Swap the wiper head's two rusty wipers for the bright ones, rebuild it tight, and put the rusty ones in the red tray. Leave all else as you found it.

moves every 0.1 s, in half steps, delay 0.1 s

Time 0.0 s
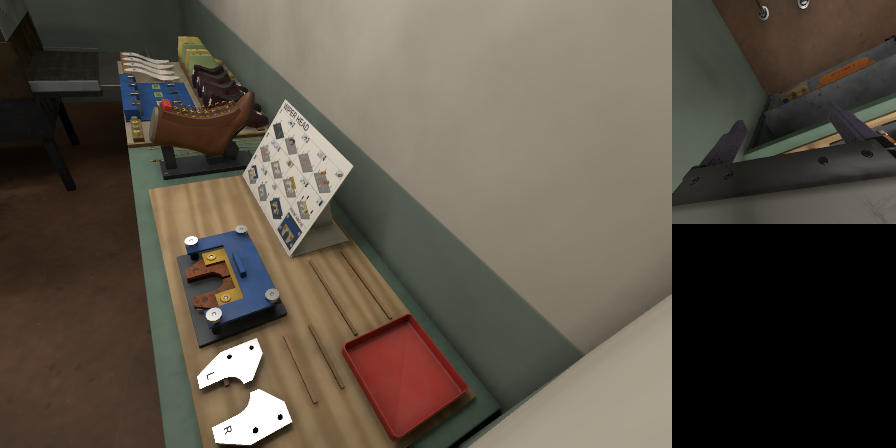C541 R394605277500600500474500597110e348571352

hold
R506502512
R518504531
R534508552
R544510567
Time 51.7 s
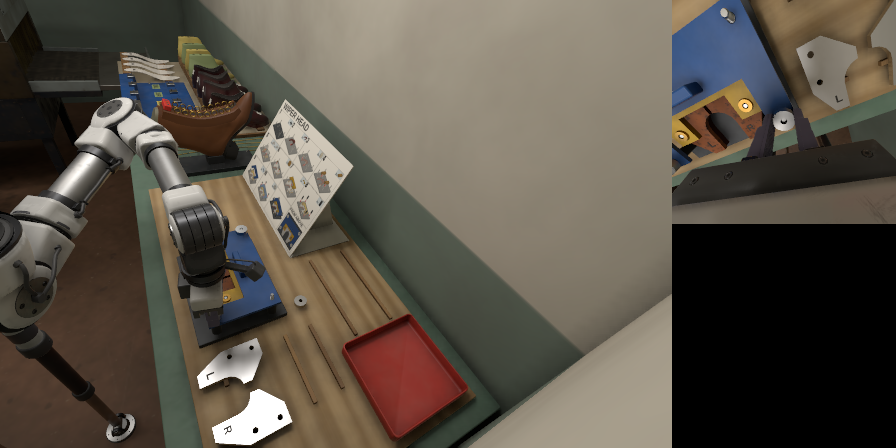C541 R457641333499600500538500408027e400582403

R501498502499374498500e497502499
R501496502499374498500e499510503
R501494502499374498500e494492496
R501496502500382500500
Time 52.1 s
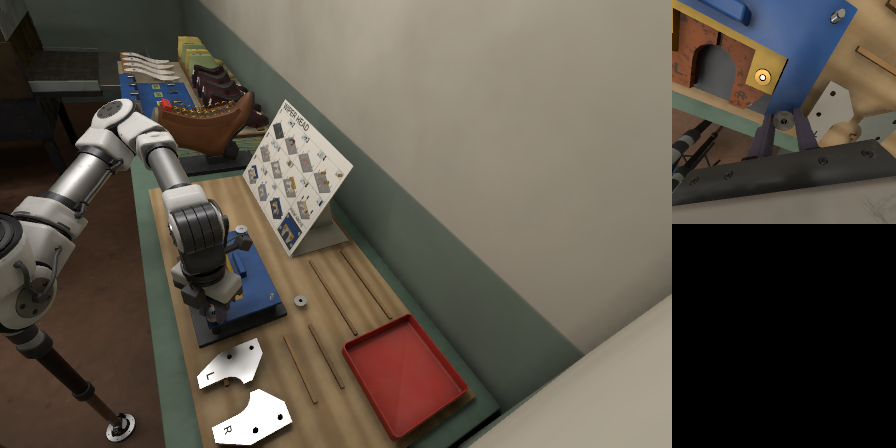C541 R457641333500600500596500472027e399582403

R501498502501422502500
hold
R501500502502494499500
hold
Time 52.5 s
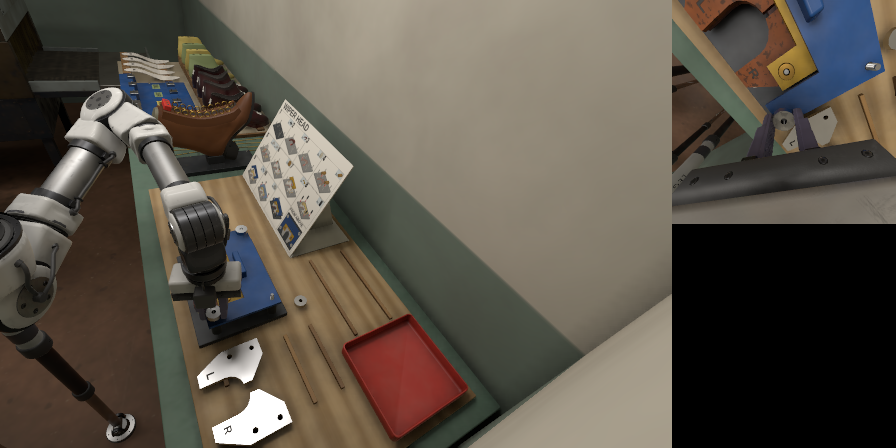C541 R457640333500600500599501517027e397577401

hold
R501502502
R501504502500500500510
R501504502500500500509
R501504502500506500500
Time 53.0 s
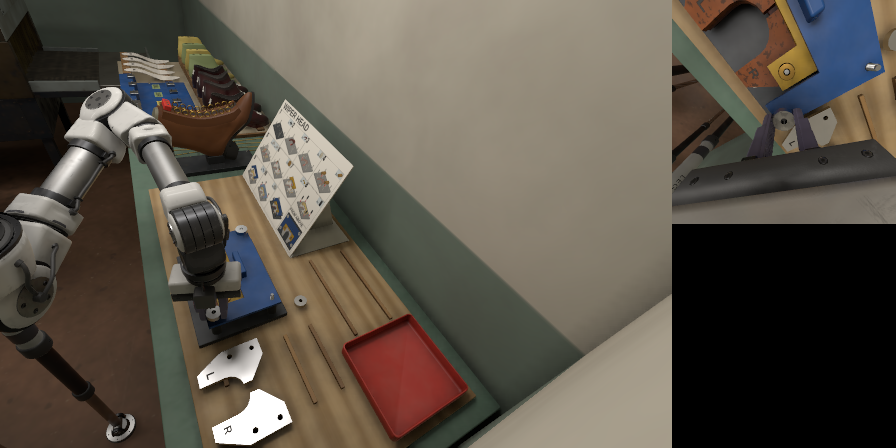C541 R457641333500600500598500518027e397576401

R501502502502542499500e510528511
R500500500502582499500
R499500498500606500500
R500500500500612500500
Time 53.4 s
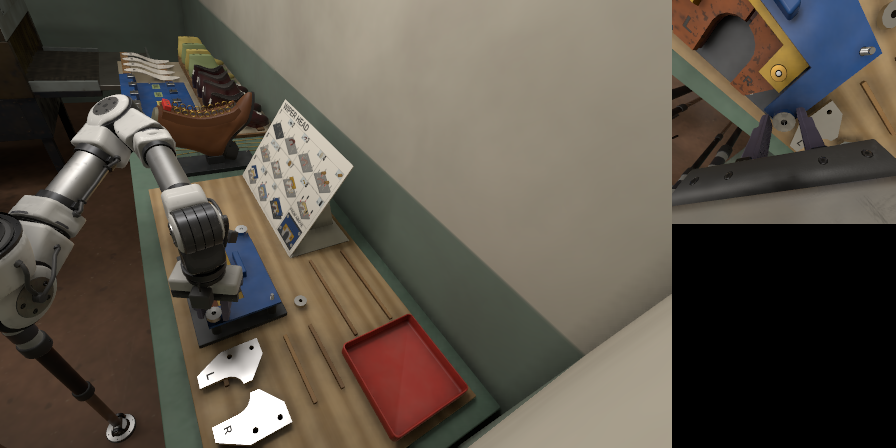C541 R457641334500600500600500490036e399581403

R500500500500612500500e523560513
R500500500502610499500
R500502500502610499500
R500500500502612499500e512532505
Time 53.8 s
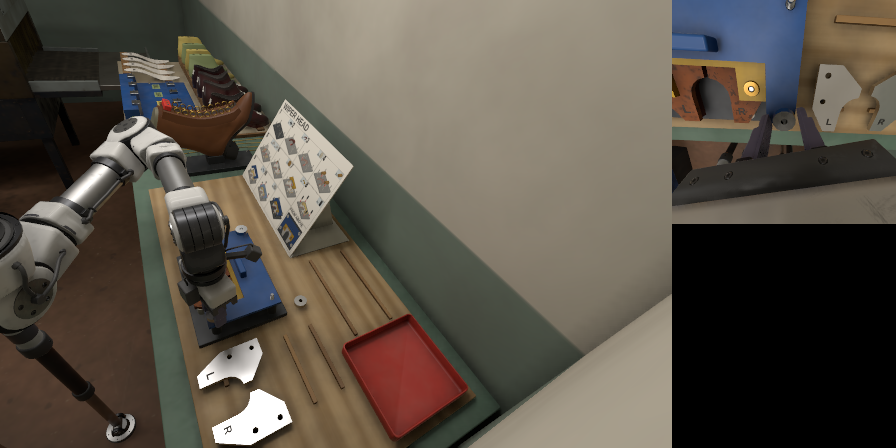C541 R457641334500600500571500429036e403593406

R500500500501612502500e510516502
R500500500501612502500e502496499
R500500500500610500500e498500501
R500500500500604500464e500500500
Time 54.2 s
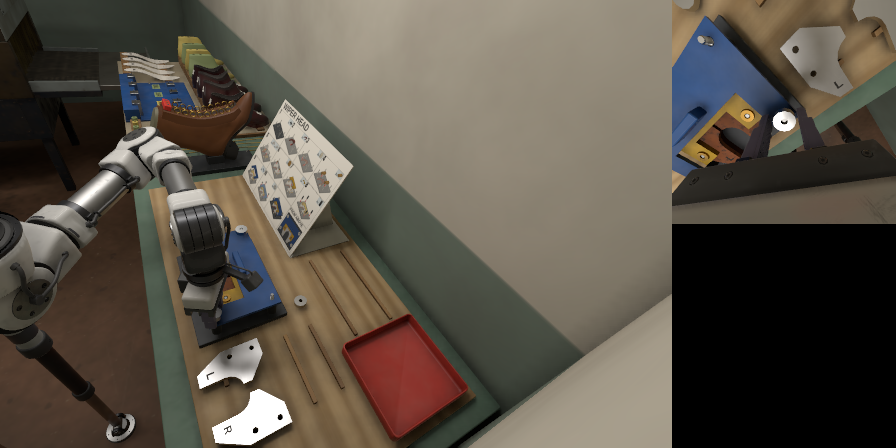C541 R457641334500600500490500401036e405597406

R500500500500570500500
R500500500500532500500
hold
hold
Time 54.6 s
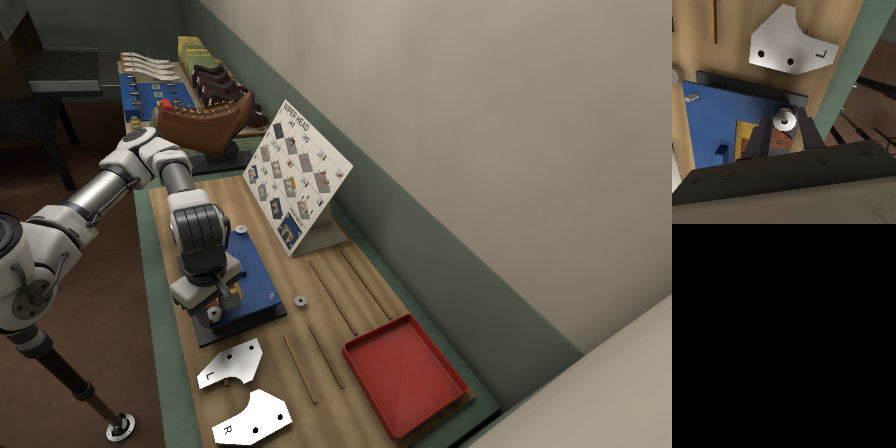C541 R457641334500600500442500418036e405598406

hold
hold
hold
R500500500500456500500
R500500500500412500500
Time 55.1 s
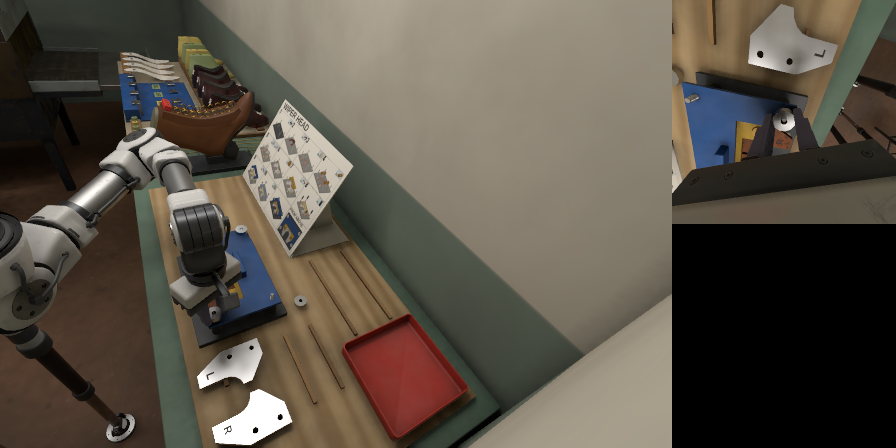C541 R457641333500600500444500417027e405598406

R500500500500390500500
R500500500500390500500
R499500503500390500500
R499500503500390500500e478452489
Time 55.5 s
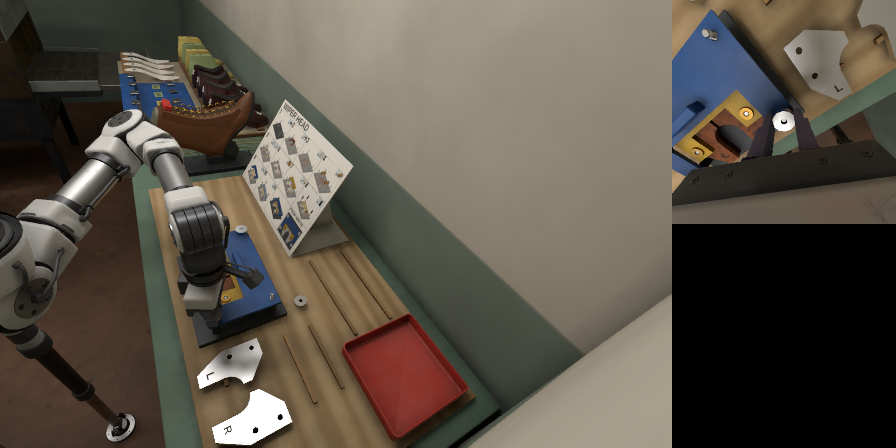C541 R457641333500600500516500401027e402588405

R500500500500388500500e489478497
R500500500500388500500e500500500
R500498500500388500500e500498500
R500496500500390500500e499496498
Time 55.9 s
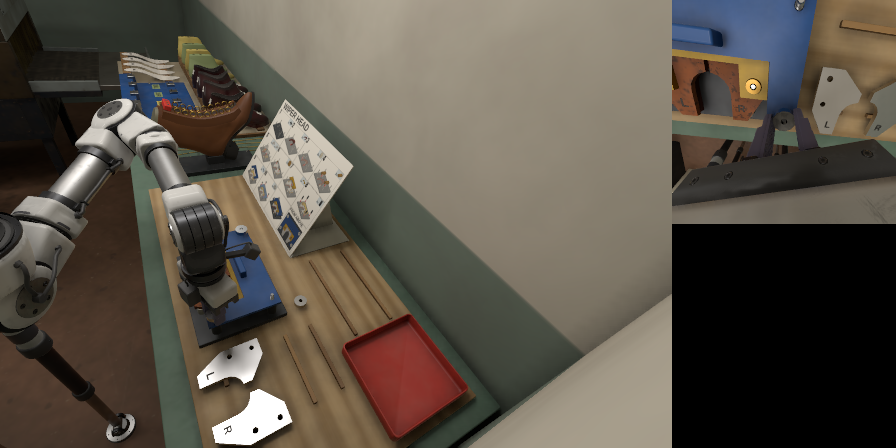C541 R457641334500600500581500442027e399582403

R500496500500390500500e496490497
R500496500500396500500
R500498500500432500500
R500498500500472500500
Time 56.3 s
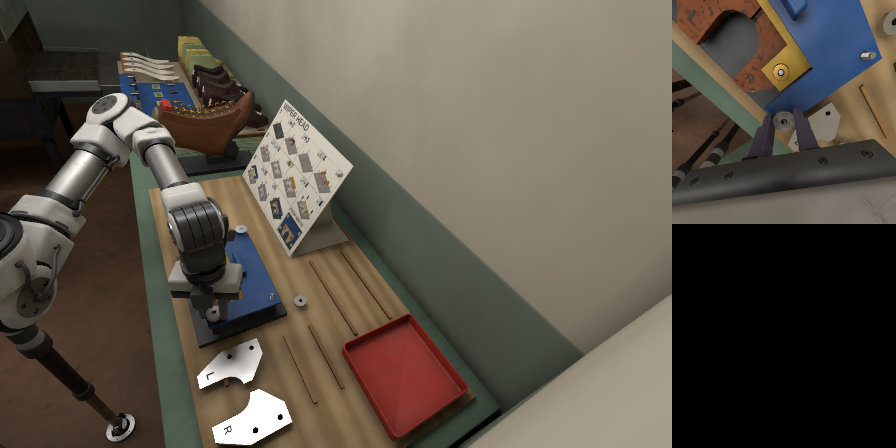C541 R457640334500600500599500512027e398579402

hold
hold
R500504500
R500506500500500500510
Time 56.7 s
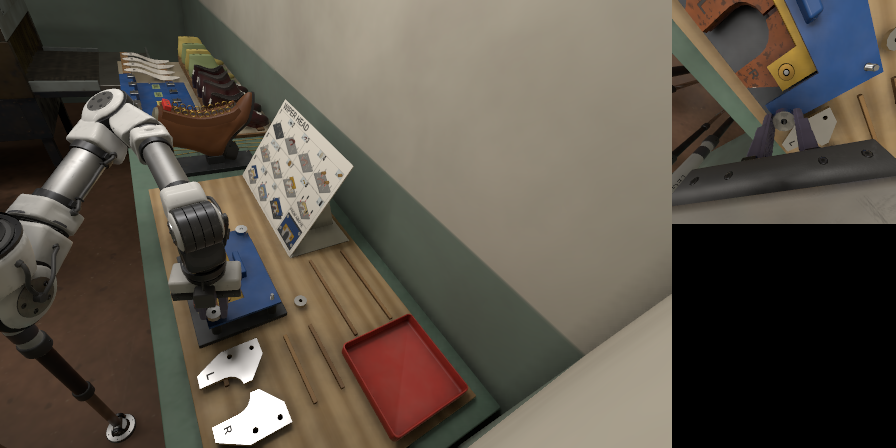C541 R457640333500600500599500517027e398577402

R500504500500498500509
R500502500500504500500
R500500500500540500500e510528511
R500500500500582500500
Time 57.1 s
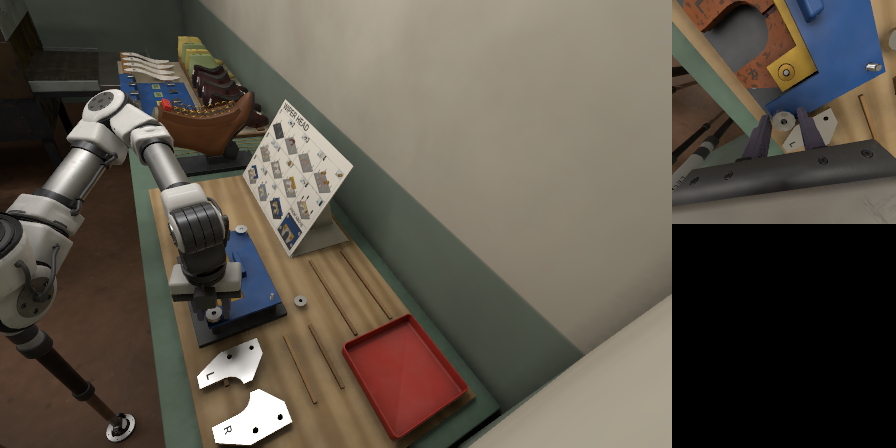C541 R457641334500600500599500514036e398577402

R500500500500606500500
R500500500500612500500e521558514
R499500498500612500500
R502502499500610500500
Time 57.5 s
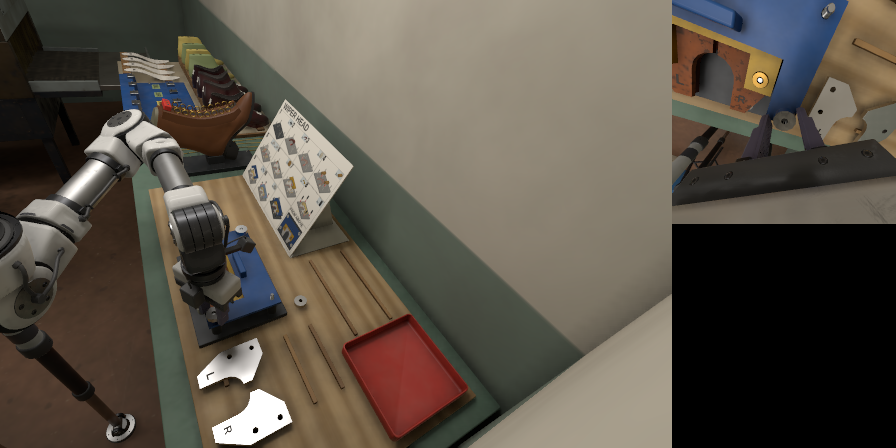C541 R457641333500600500583500444036e401588405

R500500500502610499500
R500500500502612499500e509524504
R500500500500612500500e505514502
R500500500500612500500e499496498
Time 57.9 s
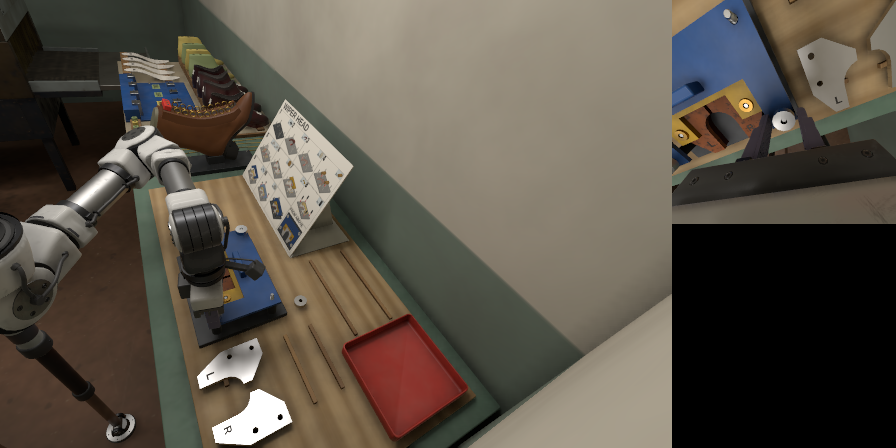C541 R457641334500600500519500402036e405597406

R500500500500610500500
R500500500500604500464e496492500
R500500500500570500500e495486498
R500500500500532500500
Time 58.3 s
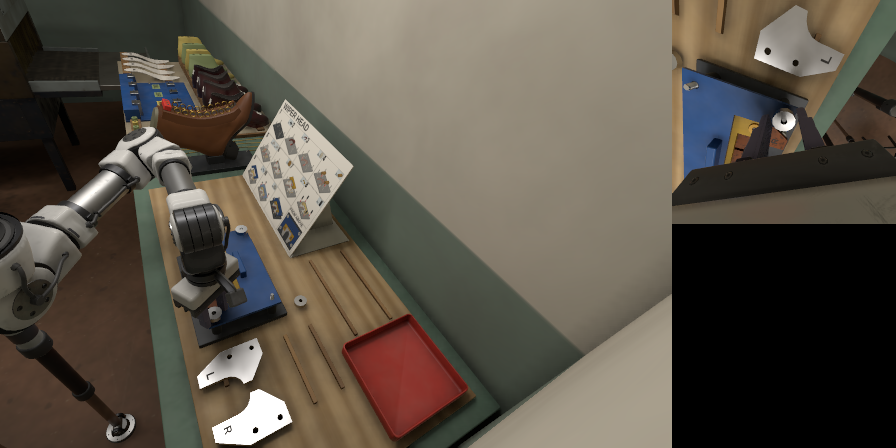C541 R457641334500600500448500415035e405597406

hold
R500500500500500500500
hold
hold
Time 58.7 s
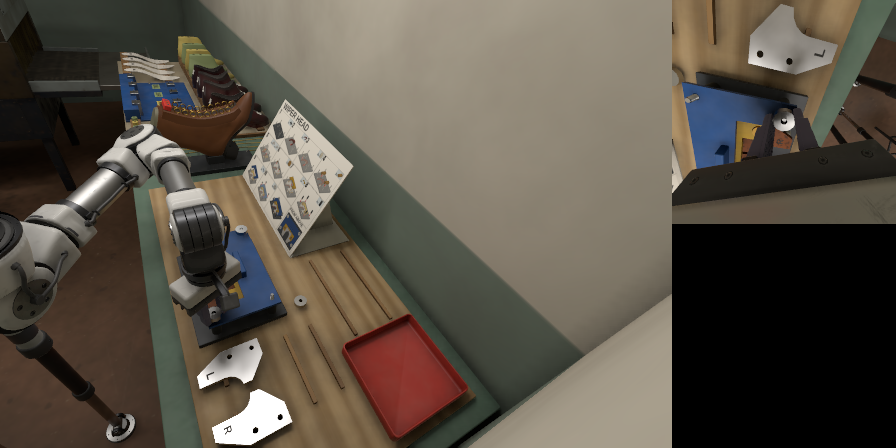C541 R457641333500600500442500418027e405596406

hold
hold
R501500502500456500500
R501500502500414500500
R500500500500390500500
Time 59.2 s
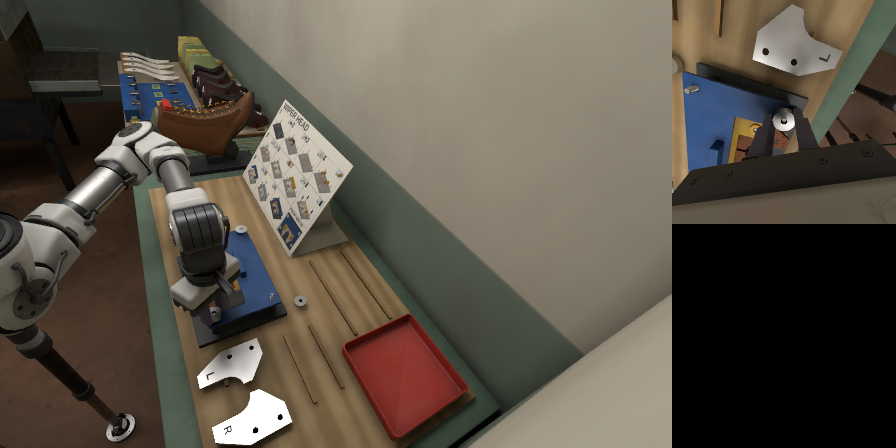C541 R457641334500600500459500409027e404594406

R500500500500388500500
R500500500500388500500
R500500500500390500500e489470492
R500500500500390500500e496490497
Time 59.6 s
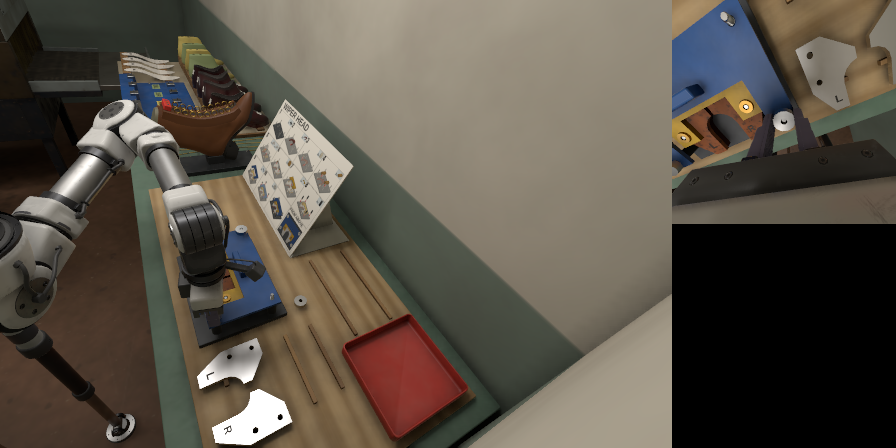C541 R457641333500600500536500407027e400583403

R500500500499390498500e499506503
R500498500500388500500e496494500
R500496500500388500500e498498501
R501496502500388500500
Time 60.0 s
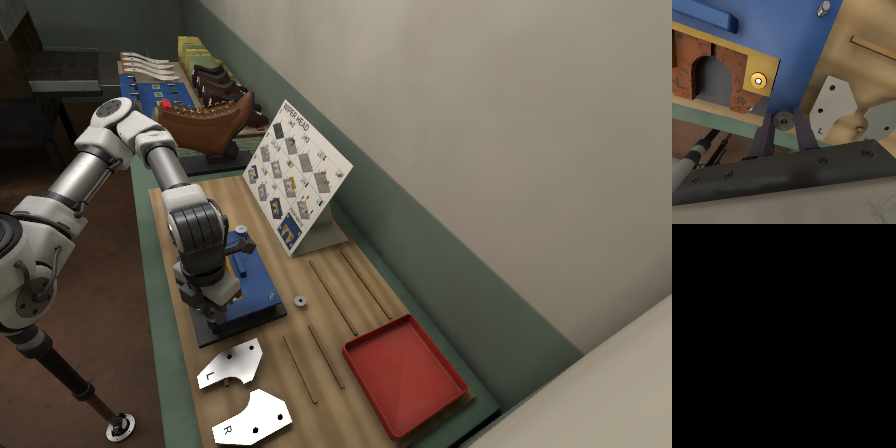C541 R457641333500600500591500459027e399582403

R500496500500396500500
R500496500500432500500
hold
hold
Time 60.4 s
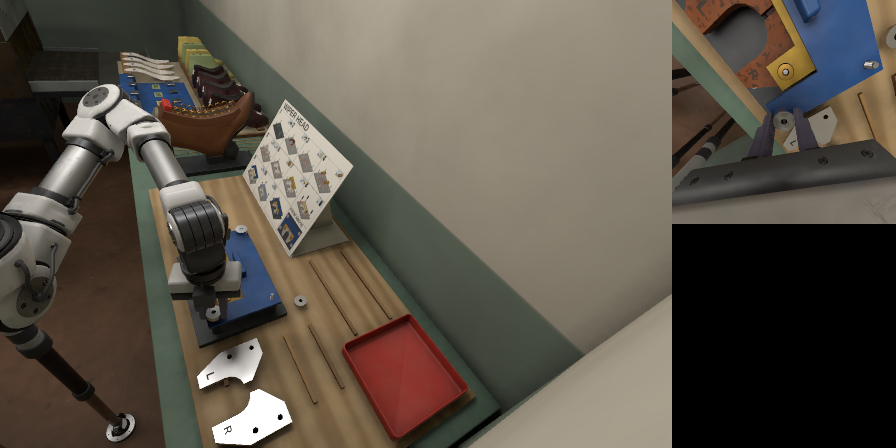C541 R457640333500600501599500515027e397575401

hold
R500504500
R500506500500498500510
R500504500500498500509e500508504
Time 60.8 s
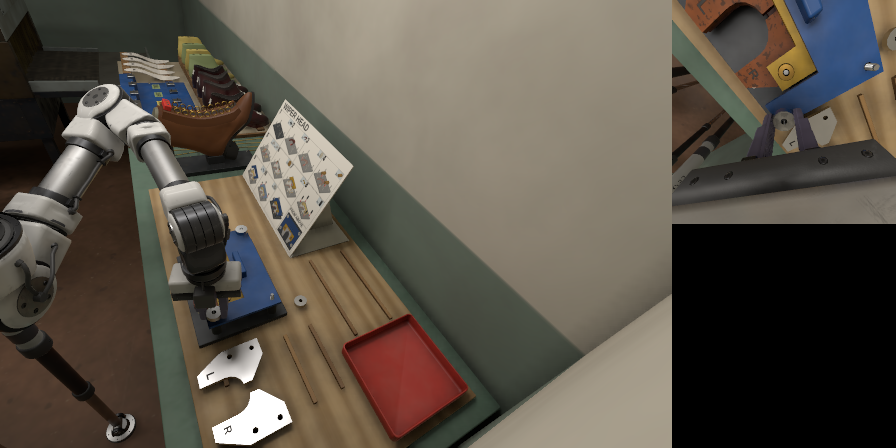C541 R457640333500600500599500517027e397575401

R500502500500504500500
R500500500500542500500
R500500500500582500500
R500500500500606500500
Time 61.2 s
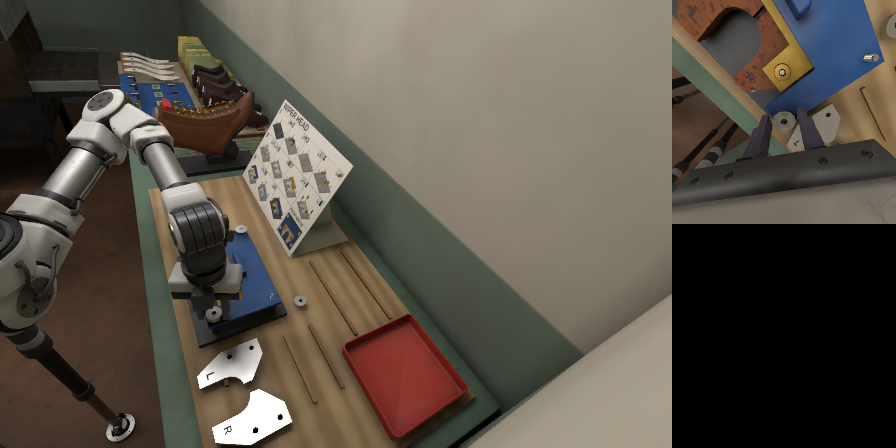C541 R457641333500600500600500499036e398577402

R500500500500610500500e523562518
R500500500500610500500
R500500500500612500500
R500502500502612499500
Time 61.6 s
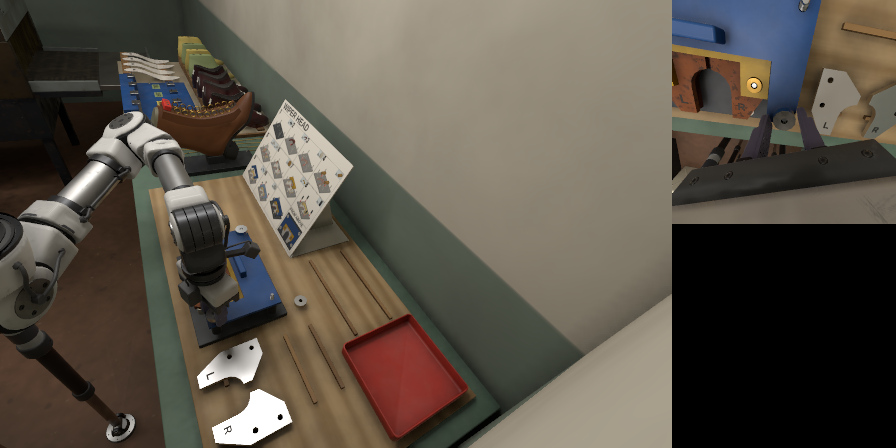C541 R457641334500600500571500429036e402589405

R500500500502612499500
R499500498500610500500e510520502
R500500500500610500500e503508501
R500500500500610500500e497494499
